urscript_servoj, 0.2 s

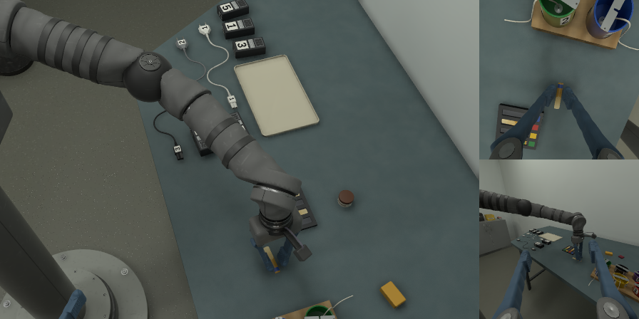R joints -11 36 28 125 -88 83 -87, 414 -258 267, 43 90 -7, 89 -42 17, 124. L joints 78 -2 -94 38 -116 84 -46, 679 -29 25, 7 -13 -99, -88 -47 0, 16. Camera 646 -488 1113, -6 55 -83, 99 11 0
servoj([-0.1912, 0.6199, 0.4834, 2.1733, -1.5336, 1.4451, -1.5201]) # right
rq_move(0) # right
servoj([1.3634, -0.0412, -1.6328, 0.6597, -2.0203, 1.4683, -0.8102]) # left
rq_move(222) # left

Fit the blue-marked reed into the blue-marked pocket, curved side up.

servoj([1.3563, -0.0981, -1.6561, 0.5685, -2.0248, 1.4889, -0.8380]) # left
